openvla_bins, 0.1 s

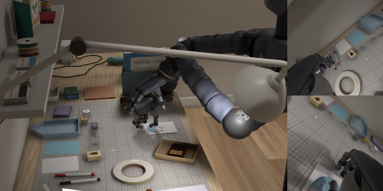R 11 140 1902, 4 91 41, -99 10 -12, 15, tips 17 26 106, 17 68 108, 6 43 74, -10 40 66, -22 39 60. L 12 45 1572, 1 91 41, 99 -6 11, 96, tips 15 12 123, 21 -106 124, 4 -106 125, -13 -107 122, -28 -104 102. Camera 912, -1 -91 -41

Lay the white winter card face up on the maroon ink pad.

128 130 129 128 128 128 40 128 128 128 128 128 128 128 128 128 128 128 128 128 128 128 128 128 128 128 128 128 255 128 128 128 128 128 128 128 128 128 128 128 128 128 128 128
